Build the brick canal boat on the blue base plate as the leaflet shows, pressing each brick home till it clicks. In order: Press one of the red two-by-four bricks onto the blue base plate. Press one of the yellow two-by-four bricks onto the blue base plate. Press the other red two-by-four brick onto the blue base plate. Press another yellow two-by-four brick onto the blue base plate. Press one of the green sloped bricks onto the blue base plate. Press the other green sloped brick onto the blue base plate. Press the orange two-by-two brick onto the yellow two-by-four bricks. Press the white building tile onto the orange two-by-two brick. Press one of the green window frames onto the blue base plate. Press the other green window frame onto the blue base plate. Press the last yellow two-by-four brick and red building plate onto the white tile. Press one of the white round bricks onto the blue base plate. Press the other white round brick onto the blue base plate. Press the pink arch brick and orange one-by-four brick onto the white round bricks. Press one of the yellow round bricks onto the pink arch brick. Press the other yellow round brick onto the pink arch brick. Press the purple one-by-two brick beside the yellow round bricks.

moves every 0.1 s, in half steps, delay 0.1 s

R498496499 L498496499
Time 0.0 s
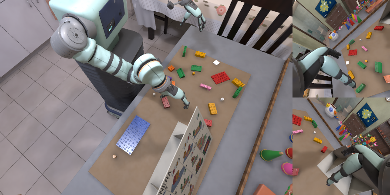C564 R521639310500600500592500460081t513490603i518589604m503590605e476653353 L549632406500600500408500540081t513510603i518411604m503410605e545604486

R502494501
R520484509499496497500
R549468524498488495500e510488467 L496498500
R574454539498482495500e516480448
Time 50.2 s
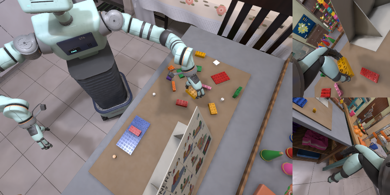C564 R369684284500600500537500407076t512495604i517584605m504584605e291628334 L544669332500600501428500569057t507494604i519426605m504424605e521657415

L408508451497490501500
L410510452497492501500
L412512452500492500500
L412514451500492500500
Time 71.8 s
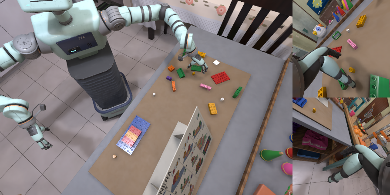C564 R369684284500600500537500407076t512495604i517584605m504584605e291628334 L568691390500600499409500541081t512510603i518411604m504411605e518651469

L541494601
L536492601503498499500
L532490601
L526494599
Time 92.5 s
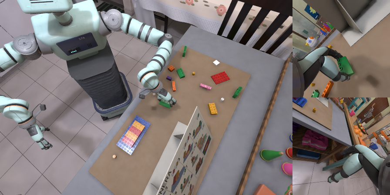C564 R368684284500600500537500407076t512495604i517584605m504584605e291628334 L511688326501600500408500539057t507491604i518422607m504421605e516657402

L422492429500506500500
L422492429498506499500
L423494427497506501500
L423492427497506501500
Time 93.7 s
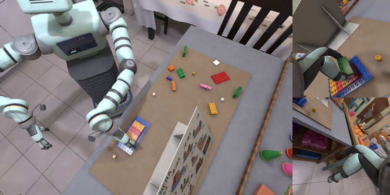C564 R368684284500600500537500407076t512495604i517584605m504584605e291628334 L462687276500600501413500549057t507491604i518422607m504421605e462646359

L496522494
L504506502
hold
hold
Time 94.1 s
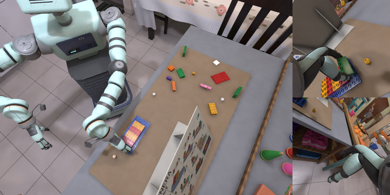C564 R368684284500600500537500407076t512495604i517584605m504584605e291628334 L460691274500600500413500549057t507491604i518422607m504421605e459647359

hold
hold
L503498508
L504496511
hold
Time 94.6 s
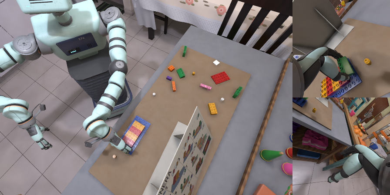C564 R368684284500600500537500407076t512495604i517584605m504584605e291628334 L460691274500600500413500549057t507491604i518422607m504421605e460647359

hold
hold
L499506508499498502500
L500514511497496503500
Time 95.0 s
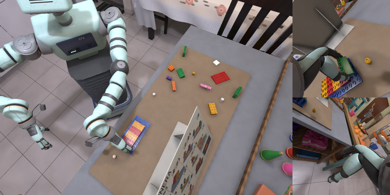C564 R368684284500600500537500407076t512495604i517584605m504584605e291628334 L460691274500600500413500549057t507491604i518422607m504421605e460648359

L502514510497496501500
L502512510
L500510509
L501510507
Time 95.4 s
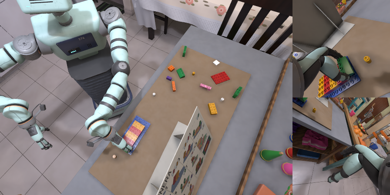C564 R368684284500600500537500407076t512495604i517584605m504584605e291628334 L460695275499600498412500547057t507491604i518422607m504421605e462650360

L502510505
L502508505
hold
hold
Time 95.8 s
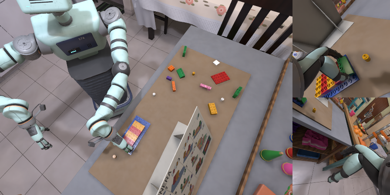C564 R368684284500600500537500407076t512495604i517584605m504584605e291628334 L461698275499600498412500547057t507491604i518422607m504421605e461651360

L500504504
L500510504
L502514505
L502520505
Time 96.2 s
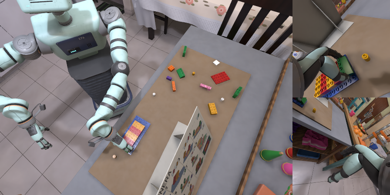C564 R368684285500600500537500407076t512495604i517584605m504584605e291628334 L461698275500600498412501547057t507491604i518422607m504421605e461651360

L502524505
L502526505
L502524505
hold
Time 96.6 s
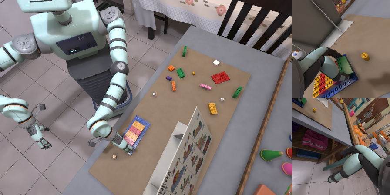C564 R368684285500600500537500407076t512495604i517584605m504584605e291628334 L461699275500600498412501547057t507491604i518422607m504421605e460652360

hold
L502514505t505477497i499514501m500512500
L502506505t500499500i500500501m500500501
L502502505500500500500t500501500i500499500m500499500
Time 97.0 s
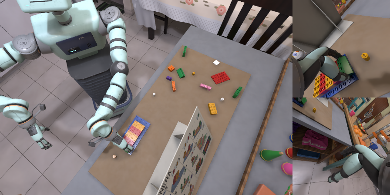C564 R368684284500600500537500407076t512495604i517584605m504584605e291628334 L461699275500600498412501547059t507492604i518421607m504420605e460652360

L499498506t500501500i500499500m500499500
Lt500501500i500499500m500498500
L499492506t500501500i500498500m500497500
L501486507t503508499i500495499m500492500
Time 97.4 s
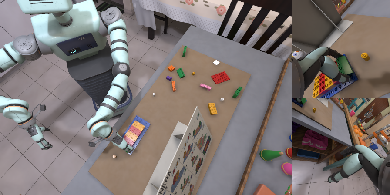C564 R368684284500600500537500407076t512495604i517584605m504584605e291628334 L461699275500600498412501547064t507494604i518418606m504417605e461652360

L501480507t504514499i500494498
L502472505t504511500
L500466504t503505500m499500500
L500476504t502500501i499496499m499502500
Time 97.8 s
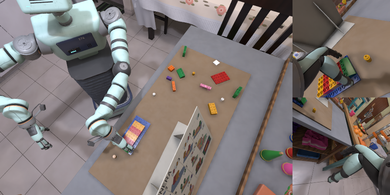C564 R368684284500600500537500407076t512495604i517584605m504584605e291628334 L461694275500600498412501547081t511507604i518415606m504411605e462650360

Lt502499501m500504501
Lm500504500
hold
L499498506i500501500m500502500
Li500502501
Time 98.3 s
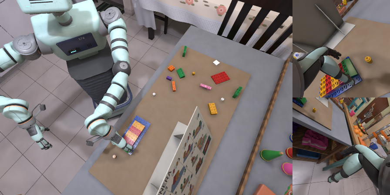C564 R368684284500600500537500407076t512495604i517584605m504584605e291628334 L461693275500600498412501547079t513506605i517411604m504415605e462650360

L506494511500504500500t500505499i500499500m500495500
L516490524500512500500e551510514
L531488544500522500500
L544490563502530501500
